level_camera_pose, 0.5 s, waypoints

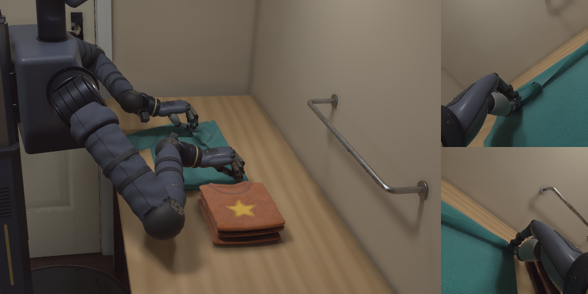R 104 834 1449, 57 81 14, 79 -59 19, 0, tips 14 46 123, 22 48 125, 8 54 126, -13 47 122, -27 49 109. L -31 831 1727, 57 81 13, -79 59 -19, 0, tips 15 -41 124, 22 -51 126, 4 -50 125, -12 -47 122, -27 -49 109. Camera 864, 3 46 89, 100 -7 0
R526708612557581514579441519000t500500500i500500500m500500500r500500500l500500500 L492708682557581513421559481000t500500500i500500500m500500500r500500500l500500500

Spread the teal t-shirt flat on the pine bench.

R525708612557581514579441519022t500478502i500518501m496514499r500520500l499519500 L491707682557581513421559481024t500516501i499482500m500482500r499482500l499482501
